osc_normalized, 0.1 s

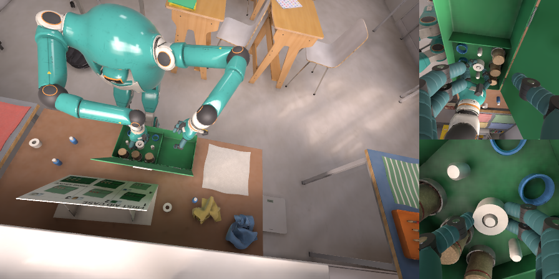R 402 157 61, 8 -6 -99, -86 50 -10, 34, tips 0 -25 145, 12 25 146, -12 25 147. L 421 348 250, 4 -41 -91, 100 9 0, 56, tips 0 37 146, 12 -36 147, -12 -36 147. Base. Camera 790 392 1028, -45 12 -89, -11 98 18

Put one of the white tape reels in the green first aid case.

[-0.001, 0.000, -0.008, 0.000, 0.000, 0.000, 0.70, 0.000, 0.000, 0.000, 0.000, 0.000, 0.000, 0.000, 0.000, 0.000, 0.000, 0.000, 0.000, 0.000, 0.000, 0.000, 0.12, 0.000, 0.000, 0.000, 0.000, 0.000, 0.000, 0.000, 0.000, 0.000, 0.000, 0.000, 0.000]
